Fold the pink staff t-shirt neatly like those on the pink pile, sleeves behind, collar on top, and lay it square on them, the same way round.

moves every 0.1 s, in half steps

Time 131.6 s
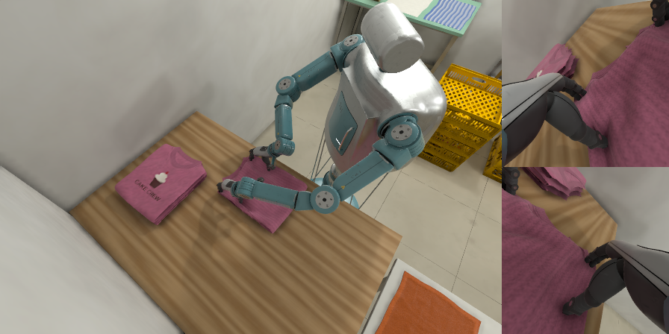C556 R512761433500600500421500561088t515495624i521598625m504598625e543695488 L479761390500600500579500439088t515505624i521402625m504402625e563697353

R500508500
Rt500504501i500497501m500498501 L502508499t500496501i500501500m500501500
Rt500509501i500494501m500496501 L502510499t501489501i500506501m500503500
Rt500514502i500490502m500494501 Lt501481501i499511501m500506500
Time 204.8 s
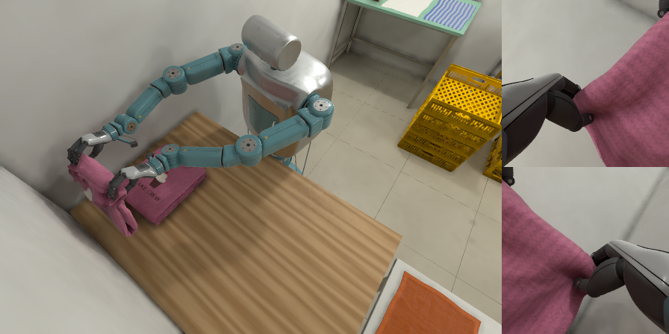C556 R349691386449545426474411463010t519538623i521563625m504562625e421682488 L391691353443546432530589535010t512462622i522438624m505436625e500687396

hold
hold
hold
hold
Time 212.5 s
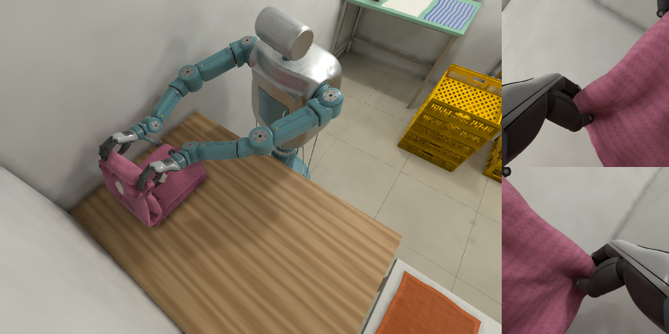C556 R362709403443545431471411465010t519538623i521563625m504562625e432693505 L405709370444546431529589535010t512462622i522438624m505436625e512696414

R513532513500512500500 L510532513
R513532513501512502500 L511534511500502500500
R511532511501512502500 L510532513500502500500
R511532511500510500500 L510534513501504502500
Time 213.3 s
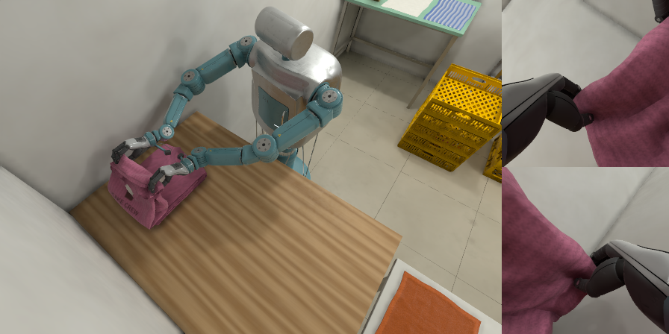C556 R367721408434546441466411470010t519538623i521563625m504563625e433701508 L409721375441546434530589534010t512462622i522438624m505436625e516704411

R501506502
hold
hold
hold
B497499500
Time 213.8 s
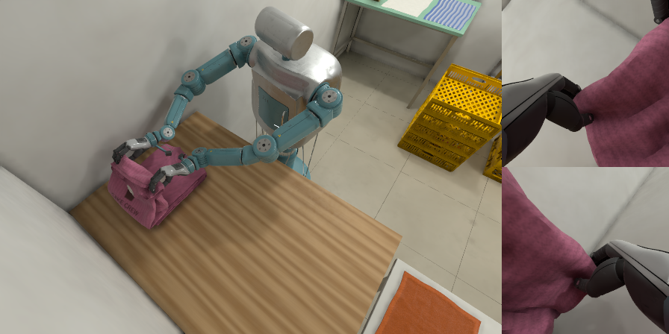C556 R367722408433546442466411470010t519538623i521563625m504563625e433702508 L409722376440546434531589534010t512462622i522438624m505436625e516705411

B485497500
B471494500
L505494506498500501500 B462492500
B463492500
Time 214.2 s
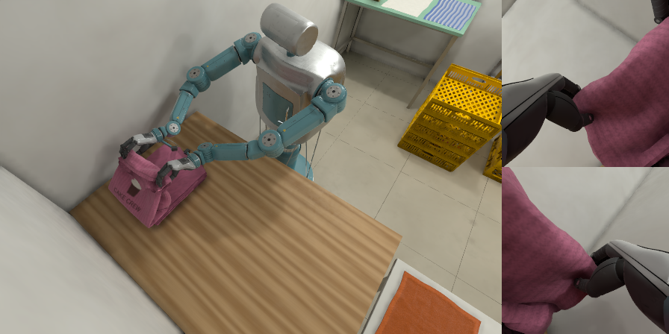C556 R373722417433546441466411470010t519538623i521563625m504563625e440702517 L416722385440545434530589534010t512462622i522438624m505436625e523705420

B473495500
hold
hold
hold
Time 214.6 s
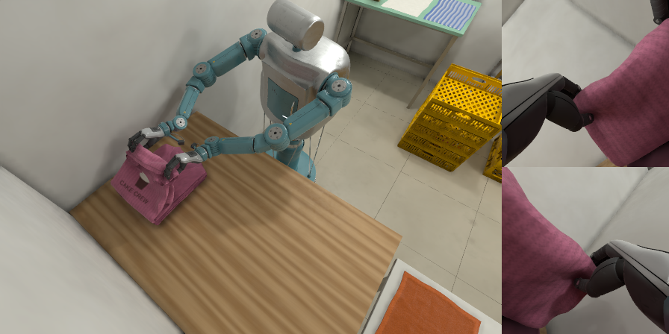C556 R378722423433546441466411470010t519538623i521563625m504563625e445702522 L420722390440545434530589534010t512462622i522438624m505436625e527705425

hold
hold
hold
hold
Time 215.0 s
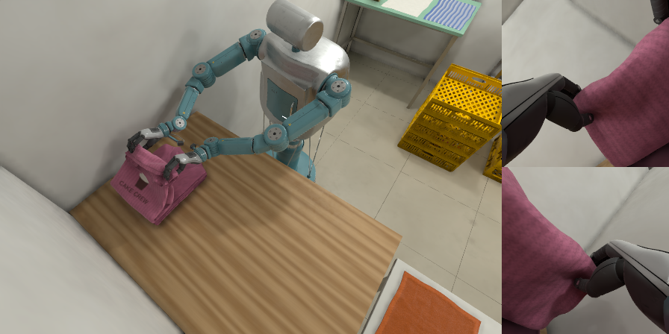C556 R378722422433546441466411470010t519538623i521563625m504563625e444702522 L420722390440545434530589534010t512462622i522438624m505436625e527705425

hold
hold
hold
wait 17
R501506502 L501506502
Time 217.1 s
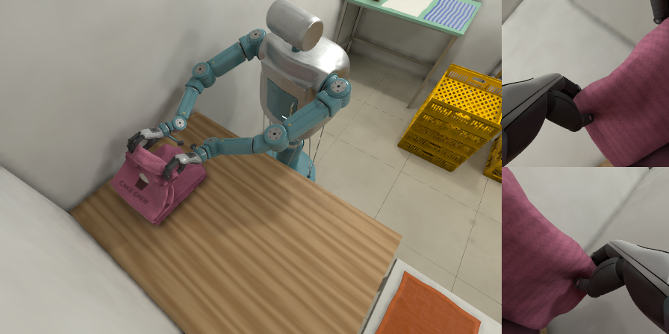C556 R378722422433546442466411470010t519538623i521563625m504563625e444702522 L420722390440545434531589534010t512462622i522438624m505436625e527705425

R504512505 L504512505
R506520508 L506520508500502500500
R507528509 L507526509
R509534511 L509534511500502500500
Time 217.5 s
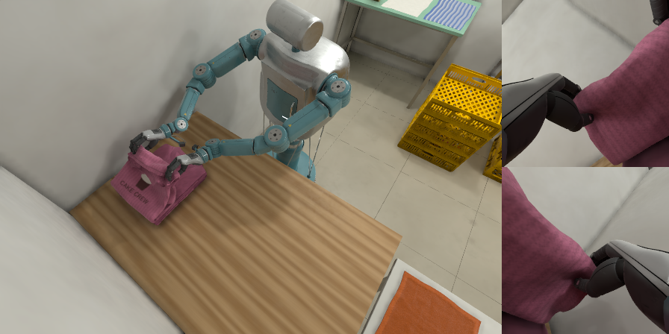C556 R379726424433546442466411470010t519538623i521563625m504563625e445704523 L421726391440545434531589533010t512462622i522438624m505436625e528707425

R510538513 L510538513500502500500
R508540514 L510540513500502500500
R508538514 L511540511500502500500
R509536511 L509536511500502500500
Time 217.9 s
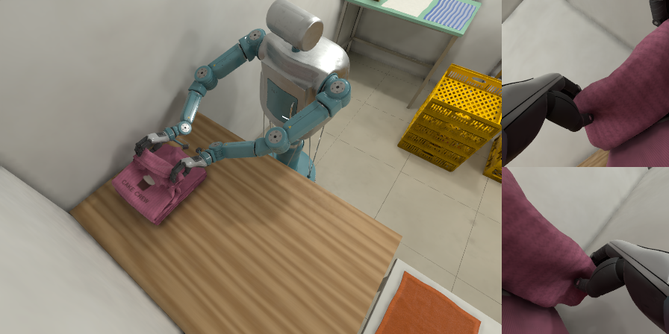C556 R381734426433546441466411470010t519538623i521563625m504563625e446708524 L423734394439546435532589533010t512462622i522438624m505436625e529711427

R507532509 L507530509
R506524508 L506524508500502500500
R505516506 L504516505
L502508503
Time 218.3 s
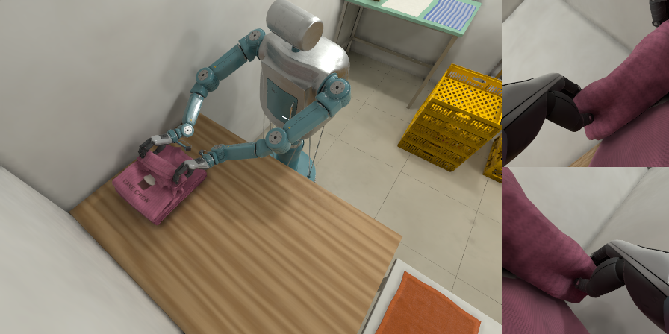C556 R382739428433546441466411470010t519538623i521563625m504563625e447711525 L424740395438545436532589532010t512462622i522438624m505436625e530713429

hold
hold
hold
hold
B492498500
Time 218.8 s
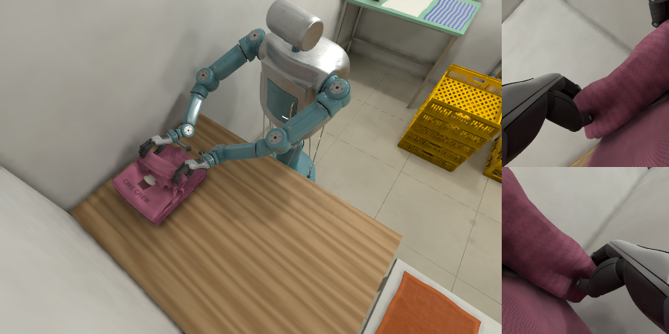C556 R382740428433546442466411470010t519538623i521563625m504563625e447711525 L425740396438546436532589533010t512462622i522438624m505436625e530714429

B480496500
R502496503498500501500 B474495500
B479496500
R499504498
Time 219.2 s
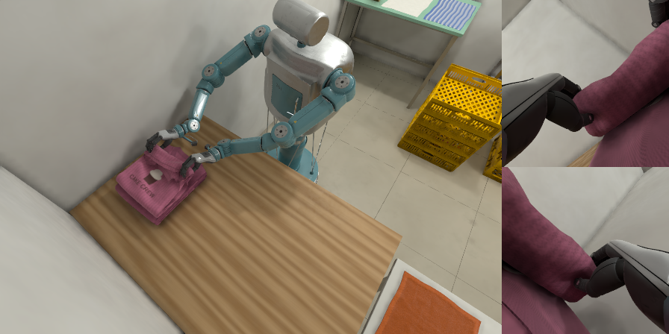C556 R389739436433545441466411470010t519538623i521563625m504563625e453711532 L431739404438545436532589532010t512462622i522438624m505436625e536714436

hold
hold
hold
L501498502
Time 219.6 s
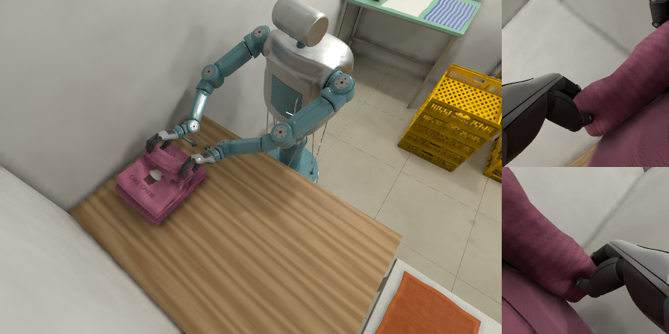C556 R388740435433545441466411470010t519538623i521563625m504563625e453711532 L430740403438546436532589532010t512462622i522438624m505436625e536714436

hold
hold
hold
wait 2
R499502498 L499500498
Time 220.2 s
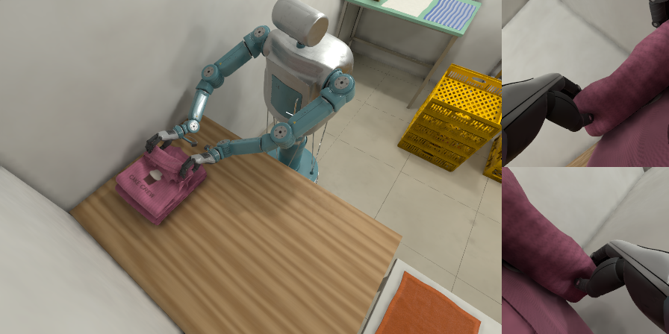C556 R388740435433545441466411470010t519538623i521563625m504563625e453711532 L430740403438546436532589532010t512462622i522438624m505436625e536714436

R496502495 L496502495
R495504494500498500500 L494504492
R493504491 L494504489
R491504489500498500500 L491504489
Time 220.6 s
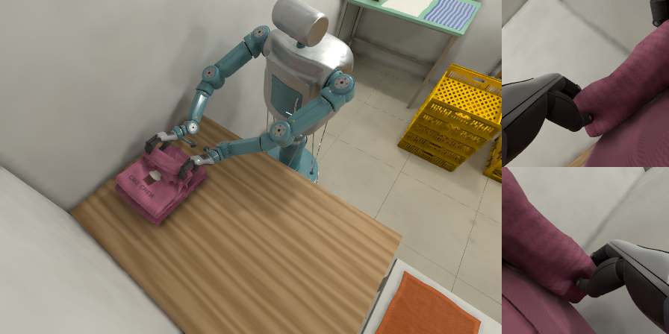C556 R387741434433545441466411470010t519538623i521563625m504563625e454711529 L429741402438546436532589532010t512462622i522438624m505436625e534713438

R490506487500496500500 L490506487
R490506490 L490506490
R493504491500498500500 L493504491
R494504492 L495502491
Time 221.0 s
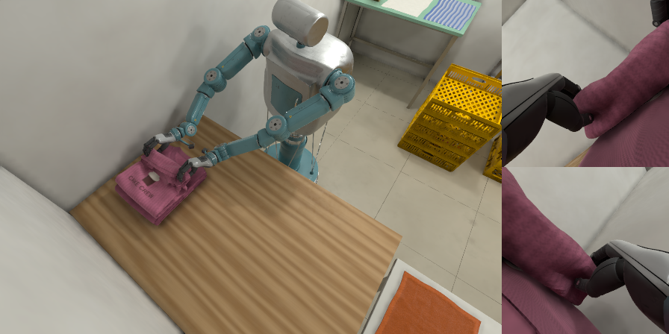C556 R385742432435545439467411469010t519538623i521563625m504563625e457711524 L427742399438546436532589532010t512462622i522438624m505436625e530712446

R495502494 L499500493
R498500497
hold
hold
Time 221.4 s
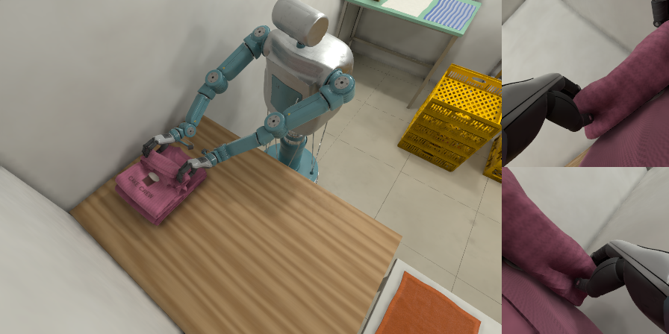C556 R384742431435546439467411469010t519538623i521563625m504563625e459711522 L427742398438546436532589532010t512462622i522438624m505436625e529711449

hold
hold
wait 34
R501500502 L501502502
R502500503 L501502504
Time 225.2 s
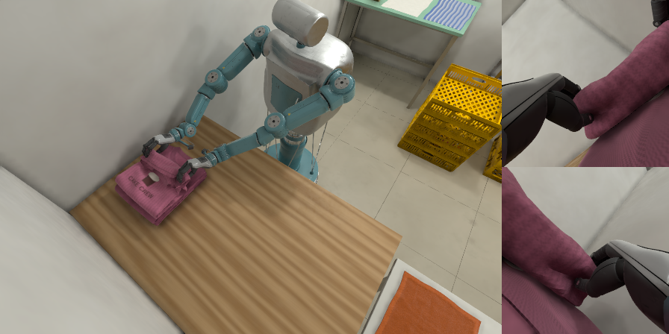C556 R385742431435546439467411469010t519538623i521563625m504563625e458711522 L427742399438546436532589533010t512462622i522438624m505436625e529712449

R505500506 L501502507
R505498509501502502500 L503502508500500503500
R507498509501504502500 L506500511
R507498509 L507498509
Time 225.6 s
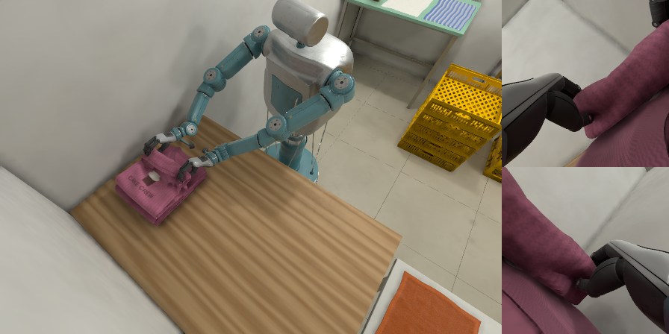C556 R386742433434546441466411469010t519538623i521563625m504563625e456711526 L428742401438545436531589532010t512462622i522438624m505436625e531713445

R506498508498502501500 L507498505500502500500
R502500506498502501500 L504500505
hold
R503500500
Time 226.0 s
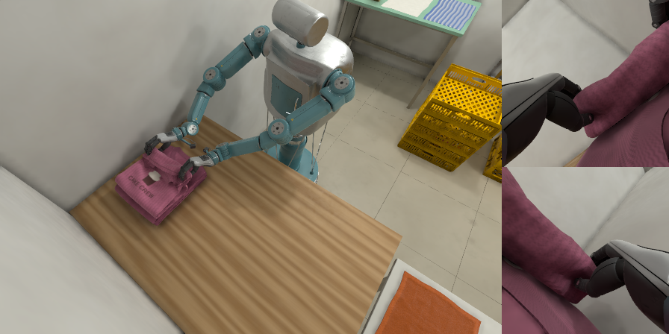C556 R386742434433545441467411470010t519538623i521563625m504563625e455712528 L429742401437545437531589532010t512462622i522438624m505436625e533714441

hold
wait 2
R499498498m500493497 L500498500
Rt498508497i500493498m500499499 Lt504492497i499505498m500501498
R500496500t497489501i500508500m500511500 L500496500t503512502i499491501m499490500
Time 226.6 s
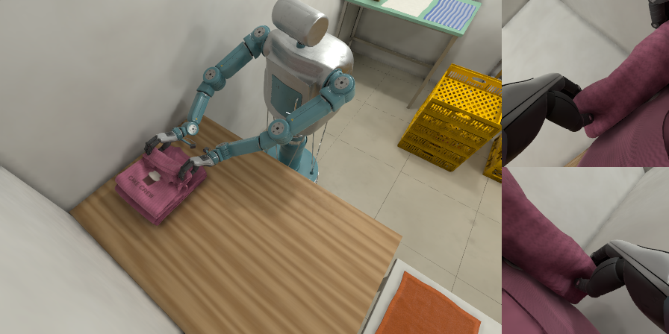C556 R386741434433545441467411470011t519537623i521563625m504563625e455712528 L428742401437545437531589532011t512462622i522437625m505435625e533713441

Rt496476502i500518500m500514500 Lt503525502i499481501m499485500
R498496501t497475501i500518500m500516500 L500496500t503526501i500482500m500484500
R500496500t498480500i500513500m500511500 Lt501519500i500488500m500490500
Rt500493500i500504500 L500498500t500507500i500496500
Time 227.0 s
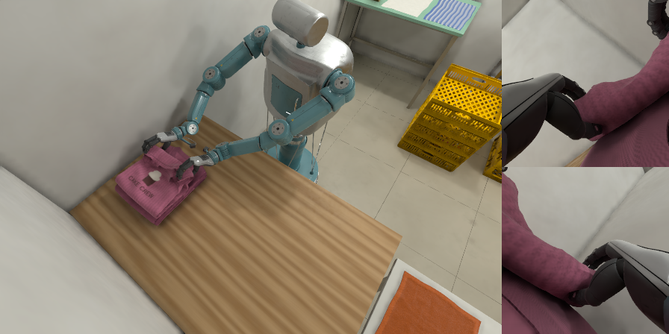C556 R386741434433545441467411470055t515512624i521582626m504581625e455711529 L428741401437545437531589532056t515488624i521418625m504418625e533713440

R500498500m500501500 L500498500t500501500m500499500
R500498500t501502500i500499500 L500496500t500498500i500501500
R500496500
Rt500501500 L500498500
